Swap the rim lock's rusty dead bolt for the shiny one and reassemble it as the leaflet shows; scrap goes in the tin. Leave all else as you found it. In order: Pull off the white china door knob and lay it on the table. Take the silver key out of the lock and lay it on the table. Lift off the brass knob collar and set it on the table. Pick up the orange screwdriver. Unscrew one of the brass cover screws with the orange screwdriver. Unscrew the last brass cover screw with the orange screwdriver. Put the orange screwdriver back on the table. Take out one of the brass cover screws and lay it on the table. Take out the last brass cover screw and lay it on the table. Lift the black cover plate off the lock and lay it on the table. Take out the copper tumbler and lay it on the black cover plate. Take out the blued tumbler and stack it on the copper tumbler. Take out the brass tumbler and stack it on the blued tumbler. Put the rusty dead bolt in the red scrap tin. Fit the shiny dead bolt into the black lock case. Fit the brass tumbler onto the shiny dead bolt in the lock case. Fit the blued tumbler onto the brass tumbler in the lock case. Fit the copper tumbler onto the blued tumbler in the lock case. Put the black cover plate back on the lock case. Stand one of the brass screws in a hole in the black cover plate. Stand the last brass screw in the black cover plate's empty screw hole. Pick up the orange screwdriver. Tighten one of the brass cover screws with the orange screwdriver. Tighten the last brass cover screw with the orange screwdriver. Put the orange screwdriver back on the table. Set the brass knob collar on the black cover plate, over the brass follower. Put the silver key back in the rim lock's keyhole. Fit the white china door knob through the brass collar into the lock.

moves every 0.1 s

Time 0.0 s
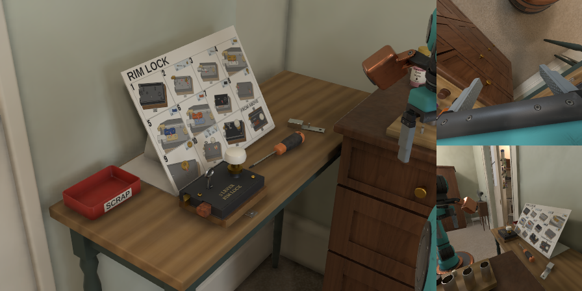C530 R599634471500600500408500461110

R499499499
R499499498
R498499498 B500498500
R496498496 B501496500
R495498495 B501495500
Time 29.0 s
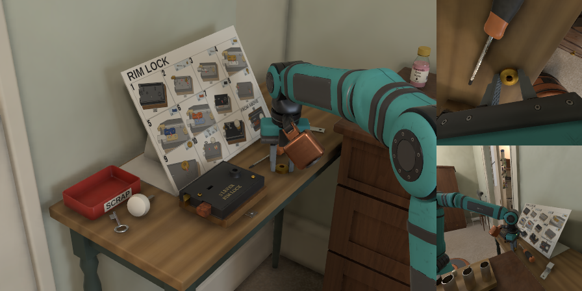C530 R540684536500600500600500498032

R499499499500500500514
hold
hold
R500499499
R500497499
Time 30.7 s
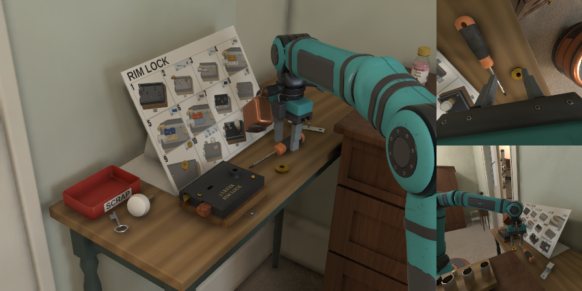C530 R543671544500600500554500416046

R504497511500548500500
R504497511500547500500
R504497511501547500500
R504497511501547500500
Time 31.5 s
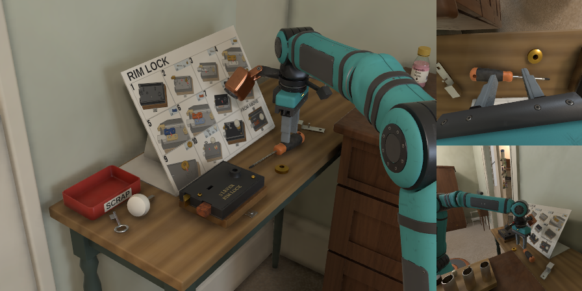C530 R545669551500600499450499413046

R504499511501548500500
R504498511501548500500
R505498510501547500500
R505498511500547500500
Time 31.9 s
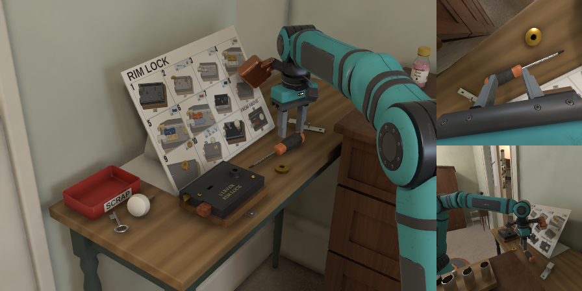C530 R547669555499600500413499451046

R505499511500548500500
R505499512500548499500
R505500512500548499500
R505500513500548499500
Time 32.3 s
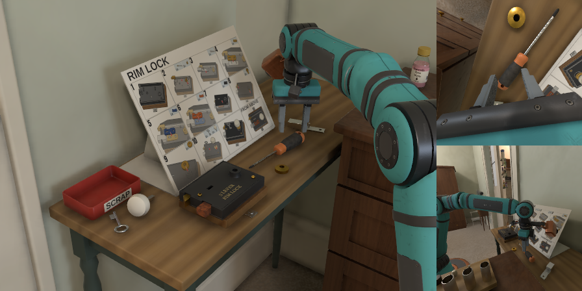C530 R548670560500600499400500504046

R505501514500548500500
R505504514500547500500
R504506512500543500500
R503507509500536499500
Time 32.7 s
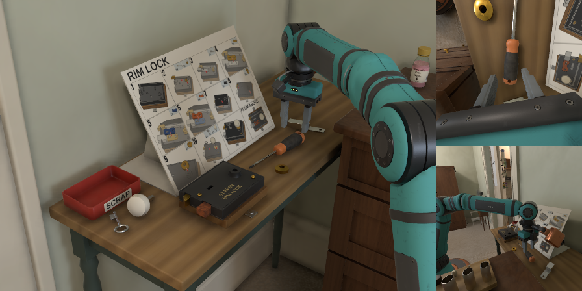C530 R550671564499600499416500554046

R502505505501524499500
hold
hold
R500499499500501500500
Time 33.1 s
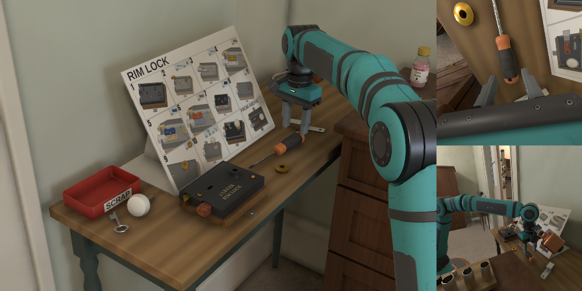C530 R551673566500600500429500570046

hold
hold
R499505499
R499512499500501500500
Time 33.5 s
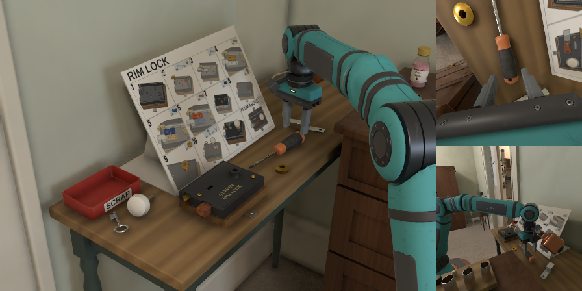C530 R551673566500600500429500571046

R499519500
R500522500
R500521499
R500518499
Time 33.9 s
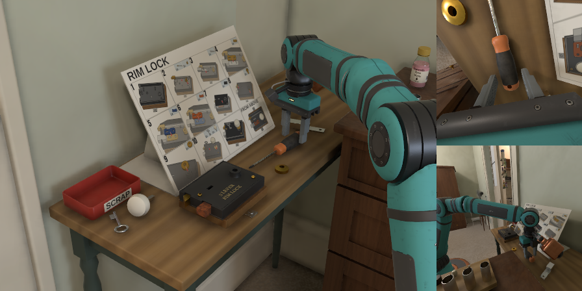C530 R551679566500600500430500571046

R499511498
R499505499
hold
hold
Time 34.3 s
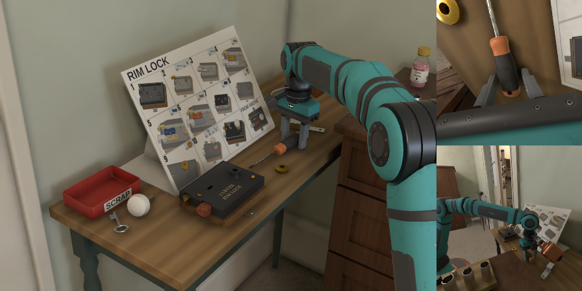C530 R551683566500600500430500571046

R500499499500500500460
R500499499500500500460
R500499499500500500460
R500498499500500500490
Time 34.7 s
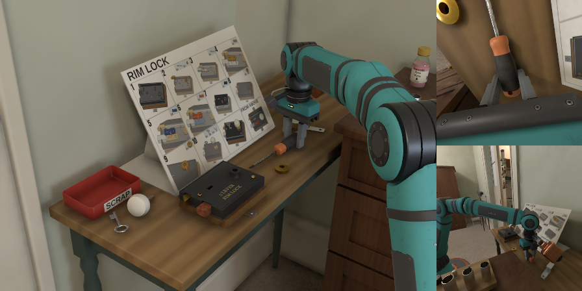C530 R551683566500600500430500571032

R500497499500500500490
R500489499500500500490
R499480498501500499500
R499469494503499497500
R499460489506497494500
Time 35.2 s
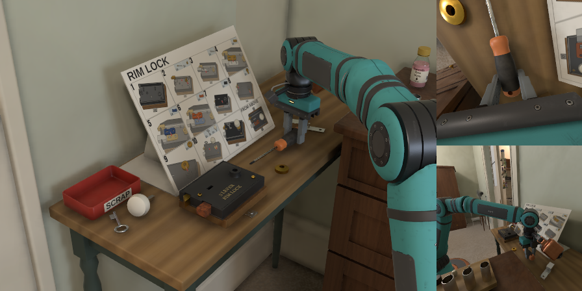C530 R551679566501600501430500571032

R498453482510495490500
R498449475514493487500
R496449470516492485500
R495454466517491486500
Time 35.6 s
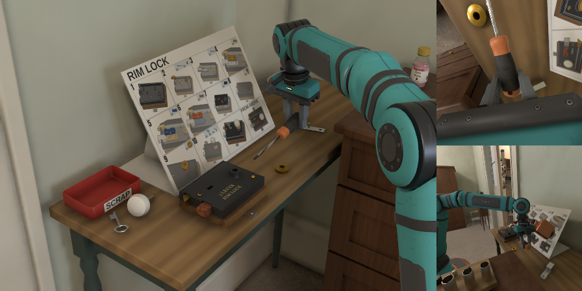C530 R550664559513598515425500566032

R493467467514493489500
R492481470510495492500
R492496477506497495500
R492505484
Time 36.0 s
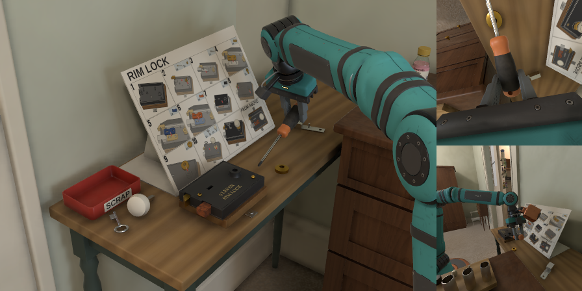C530 R548656550522593529421500561032

R495507490
hold
hold
hold
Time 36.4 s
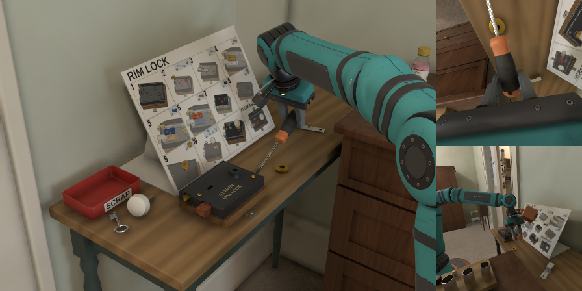C530 R547658547522593530420500560032

hold
R499501498
R497501496
R495496493498500501500
R494487491497500502500
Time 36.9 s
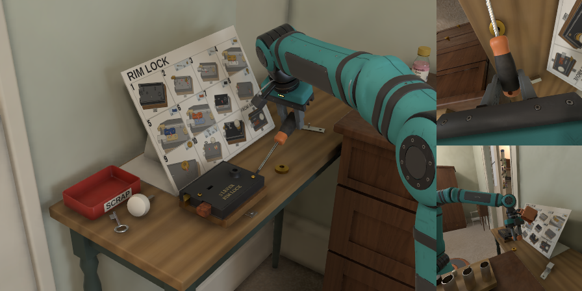C530 R546658547522593529420500560032

R493481489496500503500
R492478488495500504500
R490478486495500504500
R490478486495499504500
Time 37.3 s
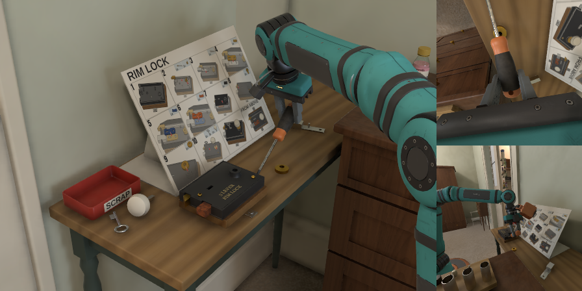C530 R544653544519595525420500561032

R490479486495500504500
R489480484494500505500
R488481484494500505500
R487482483494500505500
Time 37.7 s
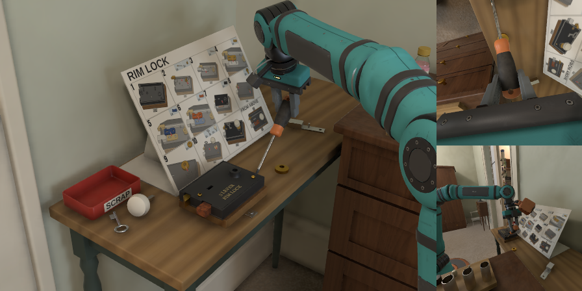C530 R541647540517596522420500560032

R486482482494501505500
R486484481494501505500
R485485481494501506500
R485486480494500506500
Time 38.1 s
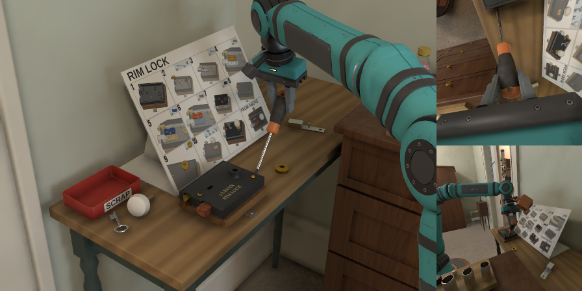C530 R537641534513598517420500560032

R485487480493500506500
R485488480493500505500
R484489479493500505500
R484490479494500505500
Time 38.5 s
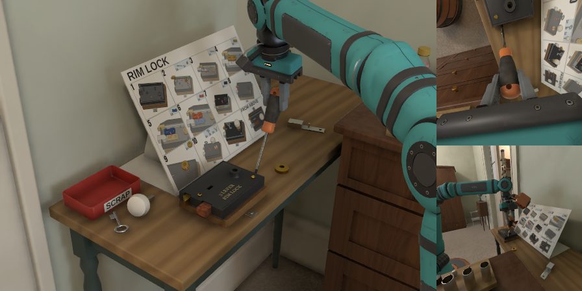C530 R532638528509599512420500560032

R484491478494500505500
R484493478494500505500
R484494478493500505500
R483495478493500506500
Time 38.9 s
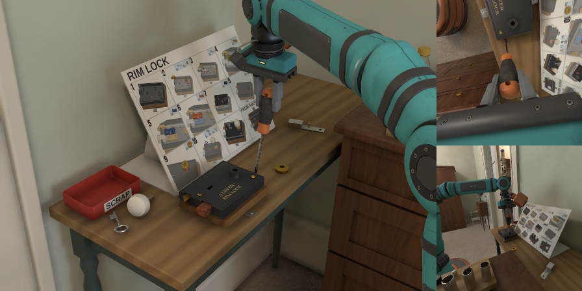C530 R528635522506600507420500560032

R482496477493500506500
R483497477494500505500
R489497485495500504500
R496497494
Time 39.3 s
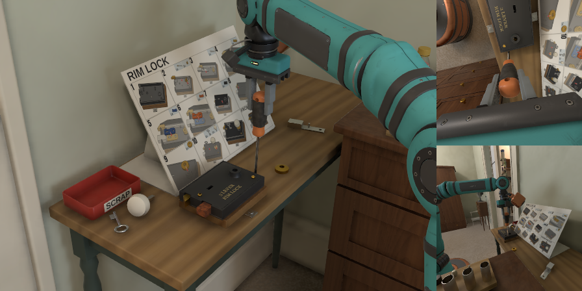C530 R523634516502600502420500560032

R501492501
R503487503
R504483503
R504482503
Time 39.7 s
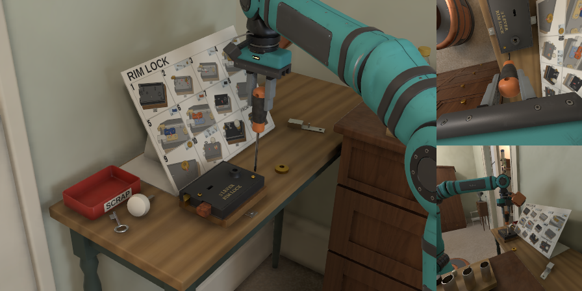C530 R523631516500600500420500560031

R503486502
hold
hold
hold
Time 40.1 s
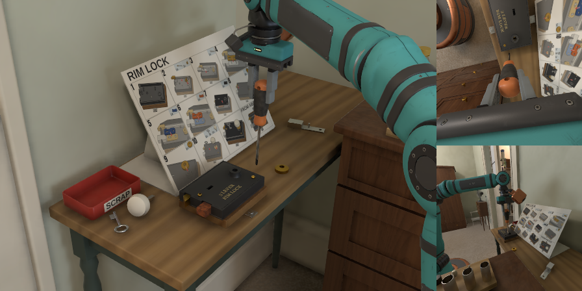C530 R524628517500600500420500560031

hold
R499497496500519500500
R498495492500538500500
R497495488500556500500
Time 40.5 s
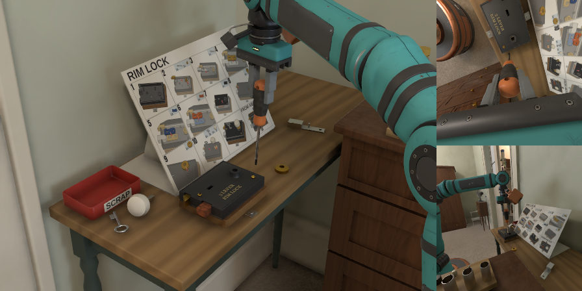C530 R523628516500600500437500578031

R497496486500563500500
R497498486500567500500
R497499487500569500500
R497500486499570500500
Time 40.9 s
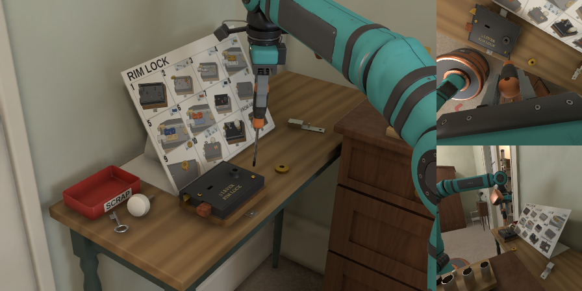C530 R522627512499600501508499600031

R497502486499570500500
R497504488499561500500
R497506490499549500500
R499505493499532500500
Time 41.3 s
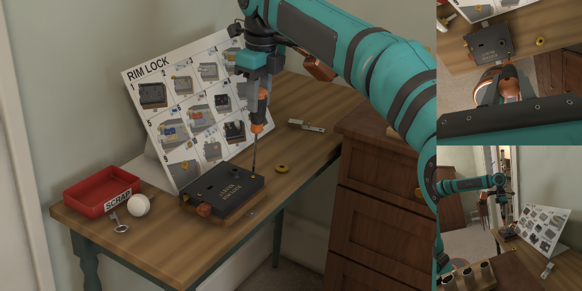C530 R521629508500600500568500574031

R500503496
hold
hold
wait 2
R500500500
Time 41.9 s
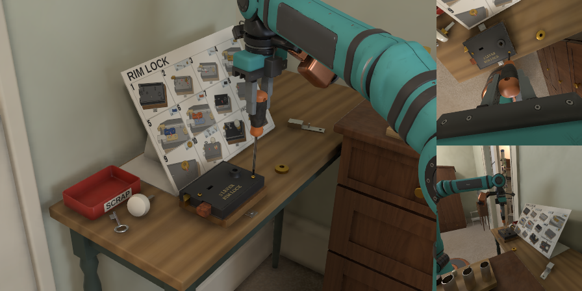C530 R521630508500600499574501567031

R500502500
R500504500
R501505500501497500500
R501503499501478500500
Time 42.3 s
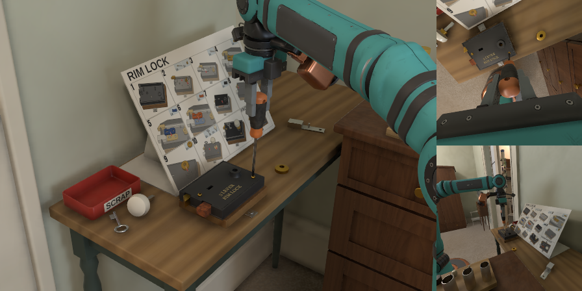C530 R521631508500600500574500568031

R502501499500455500500
R502500500500438500500
R502500501500430500500
R501500501500428500500
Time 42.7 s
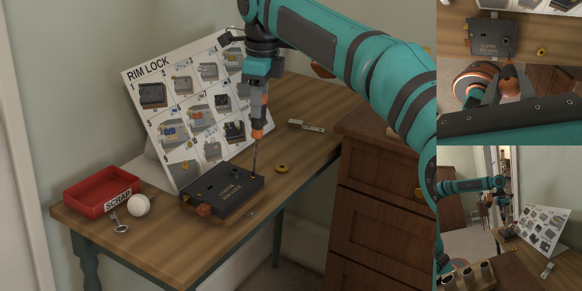C530 R522632509500600500524500597031

R501500501500427500500
R500500502500427500500
R500501501500427500500
R499501501500426500500
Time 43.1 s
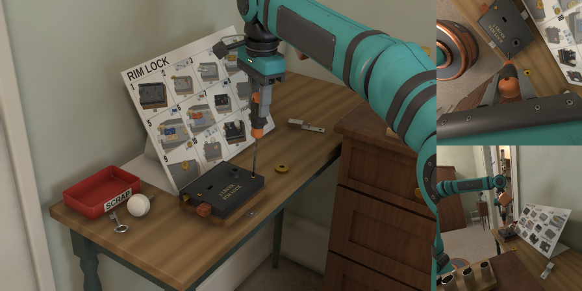C530 R522632509500600500454500589031

R499501501500426500500
R498501501500426500500
R498500501499427500500
R498500500499427500500
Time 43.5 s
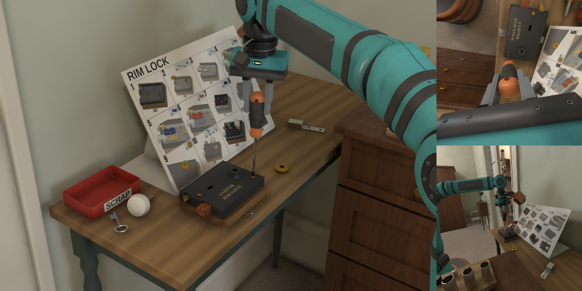C530 R521632510500600501401500515031

R498500499499427500500
R498500498500427500500
R498500498500427500500
R498500498499426500500
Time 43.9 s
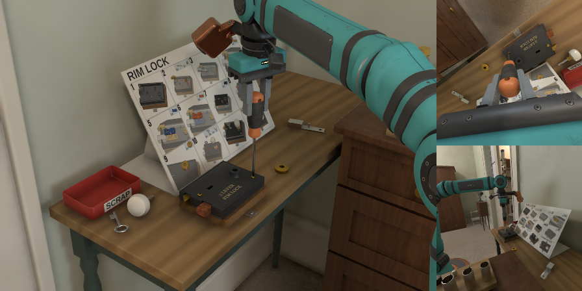C530 R520632510500600501416500446031

R499500498499426500500
R499500497499426500500
R500500496500427500500
R500500496500427500500
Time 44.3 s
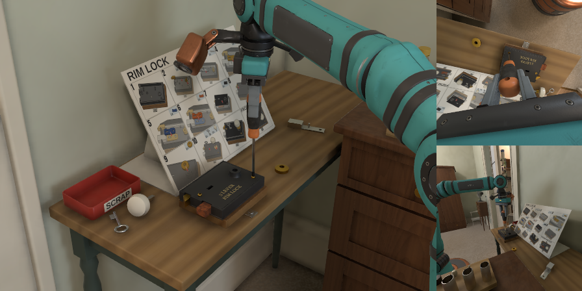C530 R520632509499600500494500400031

R500500497500427500500
R501500497500427499500
R501500497500427499500
R502500497500428500500
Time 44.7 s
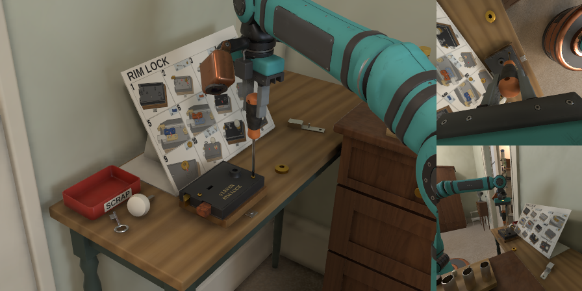C530 R520632508499600500569500428031

R502500497500445500500
R501500498500467500500
hold
hold
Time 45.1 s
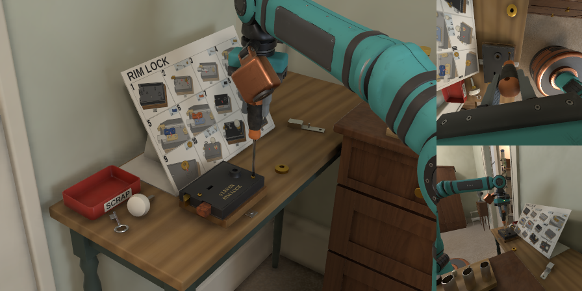C530 R520632508500600500595500468031

hold
hold
R501497498500478500500
R502494498500458500500
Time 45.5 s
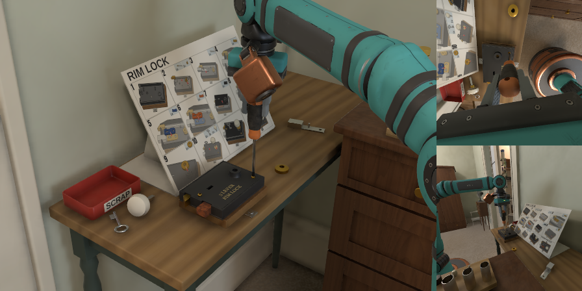C530 R520632508500600500597500474031

R501493498500474500500
R500493499501512500500
R499495500501547500500
R498498501500564500500
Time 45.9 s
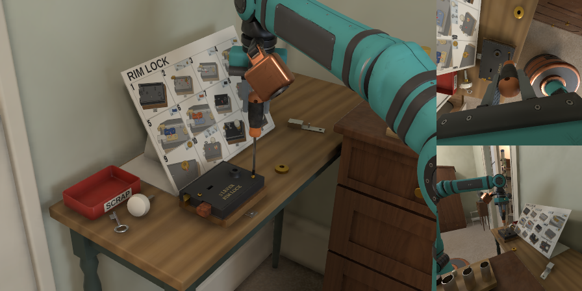C530 R520630508500600500597500477031

R498498501500569501500
R498499502500571501500
R499498502500571500500
R500499502500572500500
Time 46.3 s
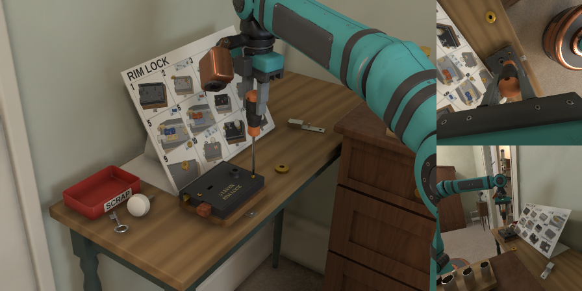C530 R519630509500600500552500415031

R501499502500572500500
R502499502500572500500
R502498502501572500500
R502498501501572500500
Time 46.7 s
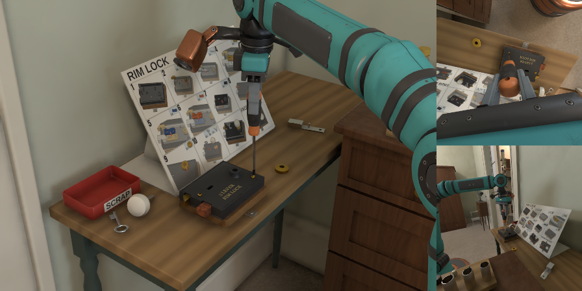C530 R520630510500600499474499404031

R502499501501572500500
R503499500501572500500
R504499500500572500500
R504498499500572500500
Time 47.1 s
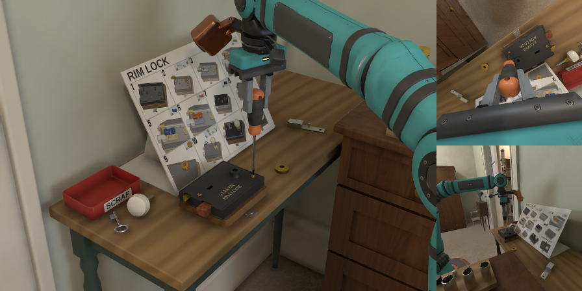C530 R520630510500600500412500453031

R504498499500572500500
R503498498500572500500
R503499498500572499500
R503499497500572499500
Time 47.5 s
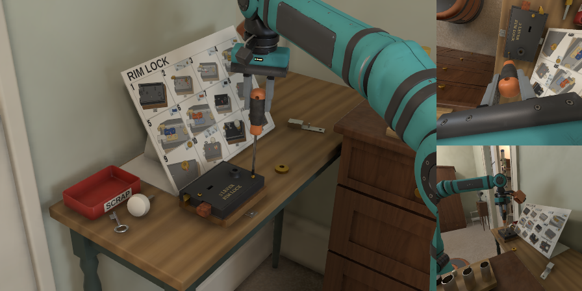C530 R521630510499600500403499523031

R502500497500572499500
R502502496500572500500
R501503496500571500500
R501503496499571500500
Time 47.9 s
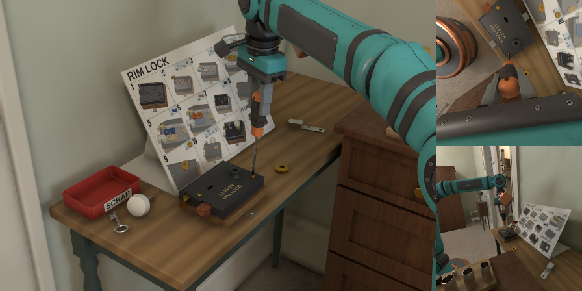C530 R522631509499600500459499591031

R500502496499572500500
R499501496499572500500
R499501497499552500500
R500500499500509500500
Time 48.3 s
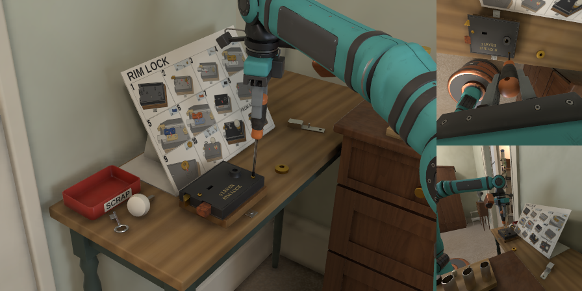C530 R522632508500600500534500594031

R501500500500468500500
R501500501500441500500
R501500502500431500500
R500500502500428500500
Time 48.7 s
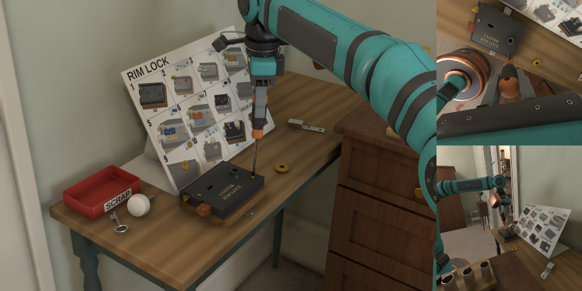C530 R522632509500600500498500600031

R500500502500427500500
R499500501500427500500
R499500501500427500500
R499500501500427500500
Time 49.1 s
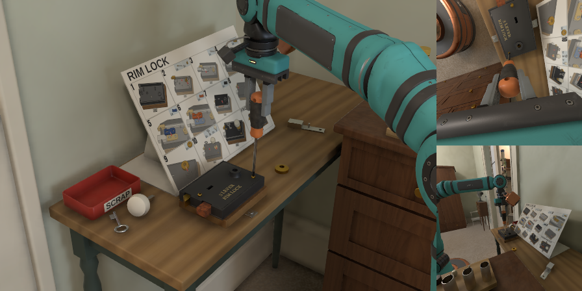C530 R521632510500600500420500560031

R498500501500426501500
R498500500500426501500
R498500500500427500500
R498500499500427500500
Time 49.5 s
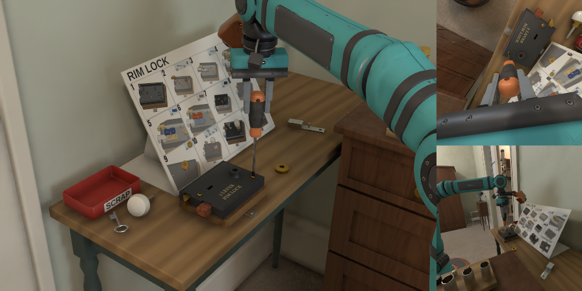C530 R521632510500600501402500483031

R498500499500427500500
R498500498500427500500
R498500498500427500500
R498500497500426500500
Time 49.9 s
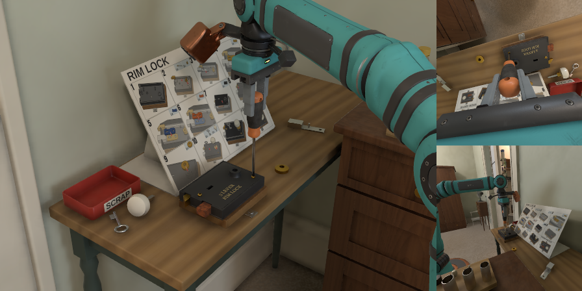C530 R520632510500600501445500417031

R499500497500426500500
R500500497500427500500
R500500497500427500500
R501500497500427500500
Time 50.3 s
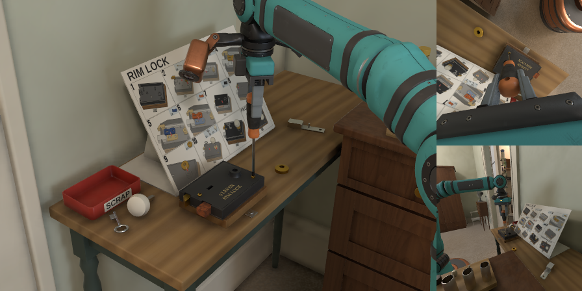C530 R519632509499600500513501401031

R501500497500427500500
R501500497500427500500
R501500497500433500500
R501500497500453500500
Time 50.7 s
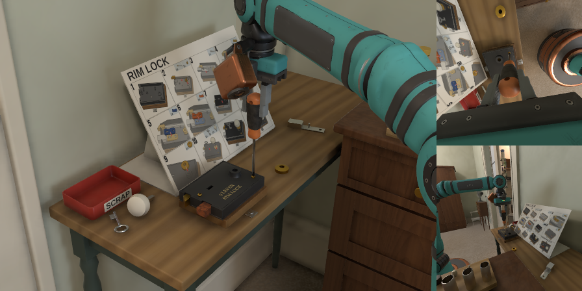C530 R520632508499600500586500449031

hold
hold
hold
R500500499
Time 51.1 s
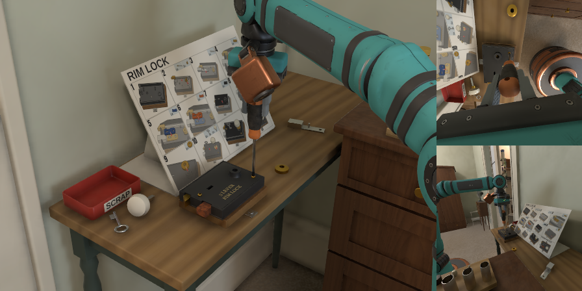C530 R520632508500600500595500468031

R500500499500498500500
R501498499500483500500
R502494498500461500500
R502493498500466500500
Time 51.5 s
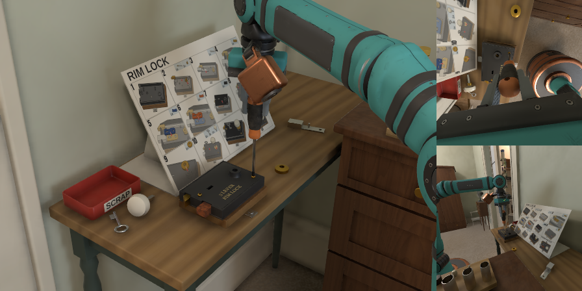C530 R520632508500600500599500484031

R500492499500500500500
R499495500500538500500
R498498501500560500500
R498499501500568500500
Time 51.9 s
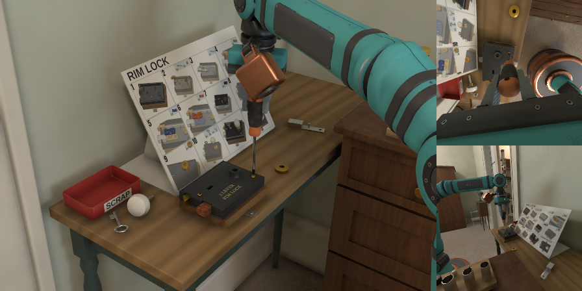C530 R520630508500600500594500465031

R499498501500571500500
R499498502500572500500
R500499502501572500500
R500499502501572500500
